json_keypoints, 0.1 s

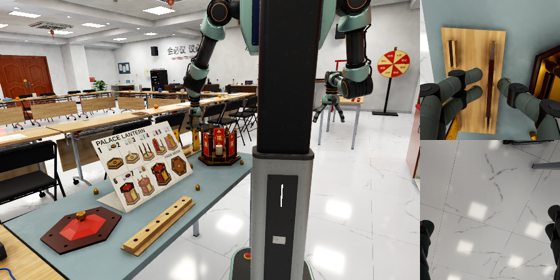R 453 -319 969, 0 0 -100, 0 100 0, 126, tips 0 -75 146, 12 74 147, -12 74 147. L 478 468 900, 1 4 -100, -39 -92 -4, 16, tips 0 17 146, 12 -17 146, -12 -16 147. Base. Camera -952 110 1249, 95 17 -28, 17 -98 -3
{"right": {"points": [453.7, -319.5, 1088.7, 453.5, -392.5, 968.7, 453.5, -246.4, 968.7], "thumb": [0.0, -74.9, 145.6], "index": [11.5, 73.6, 146.7], "middle": [-11.5, 73.6, 146.7]}, "left": {"points": [476.7, 462.9, 1020.2, 471.4, 450.9, 899.5, 485.5, 484.3, 901.0], "thumb": [0.0, 17.1, 145.5], "index": [11.5, -16.6, 146.5], "middle": [-11.5, -16.0, 146.7]}, "base": [0.0, 0.0, 0.000]}

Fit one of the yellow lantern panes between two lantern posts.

{"right": {"points": [453.6, -319.5, 1088.8, 453.3, -392.6, 968.8, 453.3, -246.5, 968.8]}, "left": {"points": [476.8, 462.6, 1012.0, 473.4, 454.4, 891.5, 484.4, 480.5, 892.8], "thumb": [0.0, 12.7, 144.0], "index": [11.5, -13.7, 145.5], "middle": [-11.5, -12.7, 145.7]}, "base": [0.1, -0.1, 0.000]}
